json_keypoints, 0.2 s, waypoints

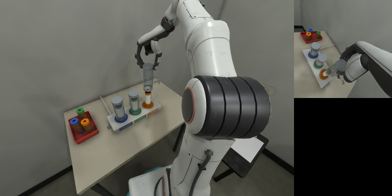R 562 -31 341, 0 -1 -100, 68 73 -1, 52, tips 21 30 176, 34 102 178, 8 103 178, -15 60 80, -31 59 72. Camera 22 133 609, 72 -21 -67, -28 -96 0
{"arm": {"points": [562.1, -29.8, 460.8, 537.2, -56.9, 341.1, 585.9, -4.3, 340.6], "thumb": [21.2, 29.7, 176.4], "index": [33.7, 102.0, 177.7], "middle": [8.2, 103.3, 177.7], "ring": [-14.6, 60.2, 79.7], "little": [-31.1, 59.4, 72.3]}}

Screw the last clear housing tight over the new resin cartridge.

{"arm": {"points": [561.9, -29.8, 460.2, 542.1, -51.2, 340.4, 580.8, -9.5, 340.1], "thumb": [24.3, 68.5, 165.3], "index": [31.5, 82.3, 172.8], "middle": [7.8, 82.6, 170.7], "ring": [-14.4, 60.0, 79.9], "little": [-30.4, 59.3, 72.3]}}
